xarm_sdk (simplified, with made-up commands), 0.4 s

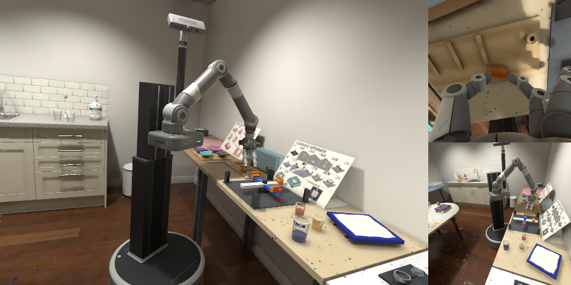R 330 433 76, 1 0 -100, 63 -78 1, 31, tips 0 -28 176, 30 123 158, 0 26 178, -30 121 160. Base. Camera 961 -1026 516, -51 83 -20, 84 54 10
arm.set_servo_cartesian([329.6, 433.4, 76.2, 179.7, -0.1, 39.1])
arm.set_gripper_position(173)
arm.move_thumb(0.0, -28.5, 175.6)
arm.move_index(30.3, 123.3, 158.3)
arm.move_middle(0.0, 25.8, 178.4)
arm.move_ring(-30.3, 121.4, 159.9)
base.move(0.0, 0.0, 0.0)

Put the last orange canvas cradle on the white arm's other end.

arm.set_servo_cartesian([329.2, 432.0, 66.3, 179.7, -0.2, 39.2])
arm.set_gripper_position(178)
arm.move_thumb(0.0, -28.4, 175.6)
arm.move_index(30.3, 125.2, 156.9)
arm.move_middle(0.0, 25.4, 178.2)
arm.move_ring(-30.3, 124.7, 156.7)
base.move(0.1, 0.0, 0.0)
